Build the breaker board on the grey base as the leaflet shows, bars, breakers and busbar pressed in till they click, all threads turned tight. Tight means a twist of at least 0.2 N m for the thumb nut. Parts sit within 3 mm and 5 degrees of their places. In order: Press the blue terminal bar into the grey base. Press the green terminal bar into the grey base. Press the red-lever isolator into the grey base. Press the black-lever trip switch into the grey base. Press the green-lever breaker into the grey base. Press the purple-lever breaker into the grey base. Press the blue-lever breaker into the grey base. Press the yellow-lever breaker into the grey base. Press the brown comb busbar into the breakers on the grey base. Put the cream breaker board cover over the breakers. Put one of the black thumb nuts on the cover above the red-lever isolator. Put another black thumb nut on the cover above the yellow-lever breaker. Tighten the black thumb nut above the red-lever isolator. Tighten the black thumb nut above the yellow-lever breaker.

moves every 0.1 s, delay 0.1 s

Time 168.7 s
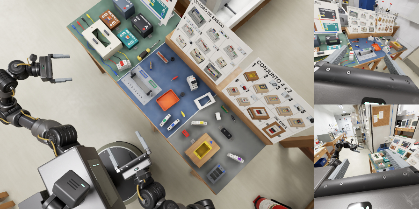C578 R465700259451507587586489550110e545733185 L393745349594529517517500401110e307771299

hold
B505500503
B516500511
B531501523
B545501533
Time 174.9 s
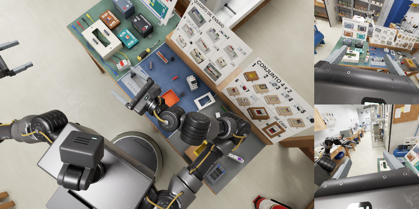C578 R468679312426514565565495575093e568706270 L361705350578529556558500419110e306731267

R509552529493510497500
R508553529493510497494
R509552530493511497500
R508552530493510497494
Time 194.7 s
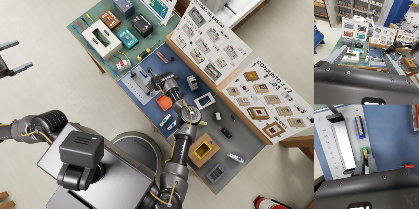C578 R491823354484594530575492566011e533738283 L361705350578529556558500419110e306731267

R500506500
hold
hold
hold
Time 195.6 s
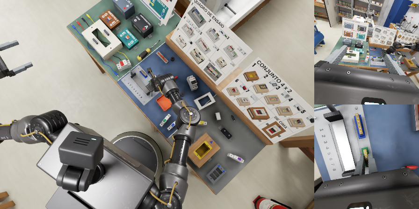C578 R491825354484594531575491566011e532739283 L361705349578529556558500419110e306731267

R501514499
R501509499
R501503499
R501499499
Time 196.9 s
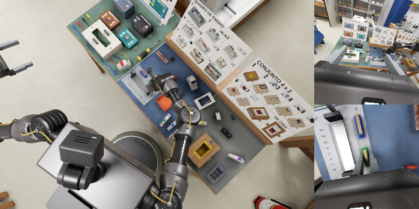C578 R491824354484594531575491566023e533739283 L361705350578529556558500419110e306731267

R500493500
R500480501
R503465499500501500500
R509454495501502501500
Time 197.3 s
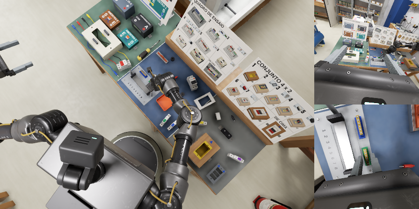C578 R491819354484594531575491566024e535735284 L361705350578529556558500419110e306731267

R518454488502505502500
R530460482504508502500
R539472477505511503500
R546481473506513503500
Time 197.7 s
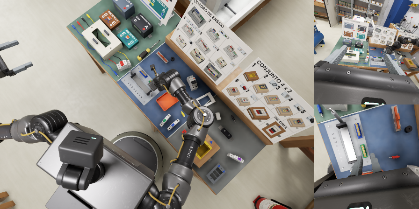C578 R497804350485593535579490561024e547730280 L361705350578529556558500419110e306731267

R549487471506513504500e551508458
R549489470506513504500
R548489470506514504500
R548488471506514503500
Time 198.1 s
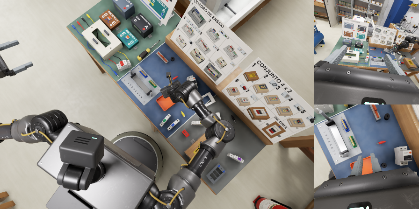C578 R518796338488588546590490543024e571732260 L361705350578529556558500419110e306731267

R549489471506514503500
R549489471507513504500
R549488471507513504500
R549488470506513503500
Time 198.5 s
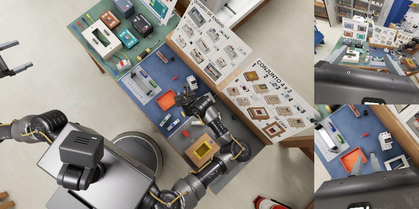C578 R535792327493584555596491526024e582732244 L361705350578529556558500419110e306731267

R549488471506514503500
R549489471507514503500
R549488470507514504500
R550487470507514504500
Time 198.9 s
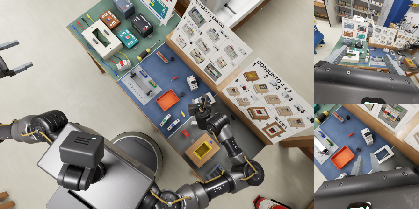C578 R554788316501578562600494507024e591731222 L361705350578529556558500419110e306731267

R549488471507513503500
R545490473506512503500
R534493479505509502500
R517496489
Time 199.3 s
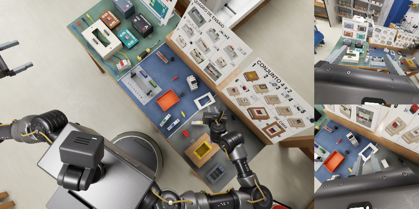C578 R573783304509572568599498488024e595728200 L361705350578529556558500419110e306731267

hold
hold
hold
hold
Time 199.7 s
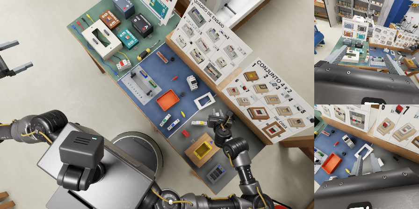C578 R577782301511571570599500485024e595727195 L361705350578529556558500419110e306731267

hold
L501499500
L503500504500500501500
R500500501 L507501511499500502500
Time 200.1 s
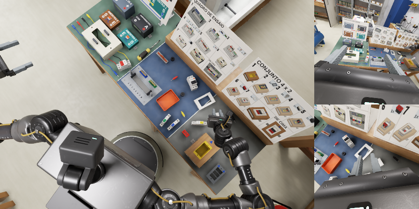C578 R577782301511571570599500485024e595727195 L361705350578529556558500419110e306731268

L513503519498501503500
L520504526498501504500
L528506532498501505500e495479531
L535509536497501506500e496475538
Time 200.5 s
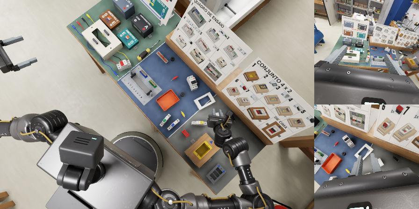C578 R577782301511571570599500485024e595727195 L367706358577534554557501418110e304725277

L542513539496502507500e498471544
L550518540496502507500e502470551
L557524539496502508500
L564530535496501508500
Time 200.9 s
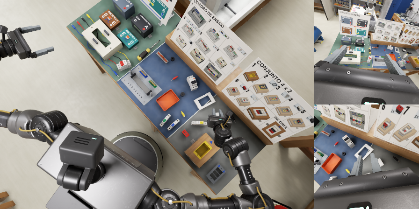C578 R577782301511571570599500485024e595727195 L382711371575542551555502417110e304716291

L567536529496501508500
L570542522495501507500
L570547514495501507500
L568551505495501506500
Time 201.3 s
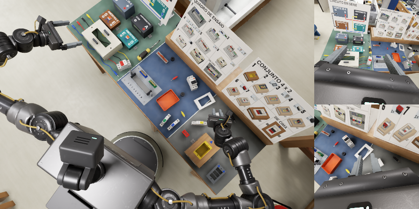C578 R577782301511571570599500485024e595727195 L411727384571554545553502415110e314703322

L564554497496501506500
L559555490496501506500
L552553484496501505500e545496546
L544550480496500505500e544498540
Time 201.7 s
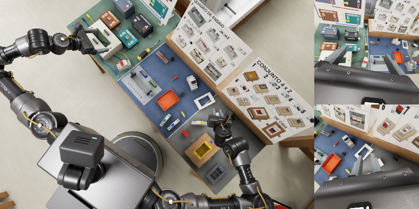C578 R577782301511571570599500485024e595727195 L436748383566563541551501414110e331700343

L537546478496500504500e542499534
L530541477497500504500e539504527
L523533480498500503500e532505522
L516526482498500503500e526506516
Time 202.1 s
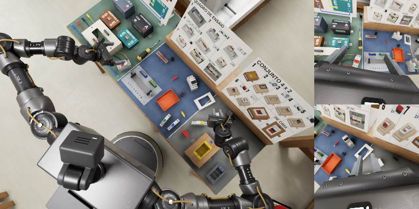C578 R577782301511571570599500485024e595727195 L449764375563568538551500414110e344700353

L511520486e520504510
L506512491499500501500
L503505496
hold
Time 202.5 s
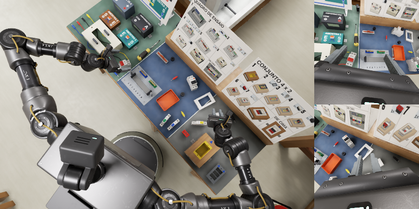C578 R577782301511571570599500485024e595727195 L454772370561571536551500414110e352702358

hold
hold
L499504503500493500496
L498508505500484500489
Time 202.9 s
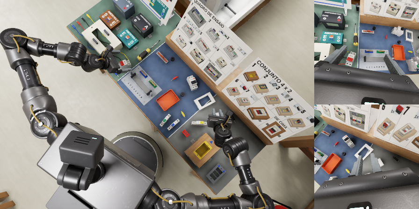C578 R577782301511571570599500485024e595727195 L454773370560571537552500415110e352702358

L497514507500477500500
L496516508500473501491
L496516507500473501500e569485523
L497513507501475500500
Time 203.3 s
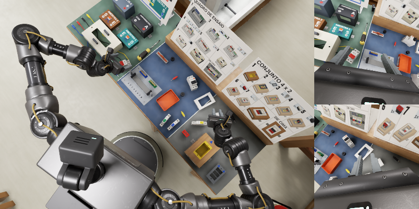C578 R577782301511571570599499485024e595727195 L453778372546571553576499435093e364703363

L496512507501477500494
L496512507500477501500
L495511507500476501500e597485497
L495513507501474501493e599485487
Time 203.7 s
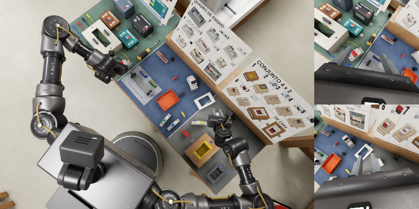C578 R577782301511571570599500485024e595727195 L451784375525571565594499465087e404695368

L494514508501471501500e596486478
L493515508501469501494e586487472
L492515507501468501500e565495474
L492517506500468501494e542509482
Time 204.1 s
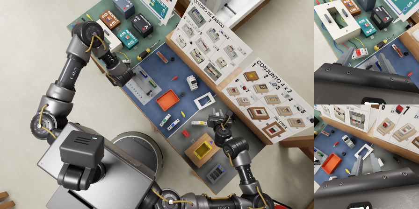C578 R578782301511571570599500485024e595727195 L449789377502571571600499498074e430691361

L491521505500469501500e526519489
L492524505500474501500
L494525505500484501500
L497524504499492500500
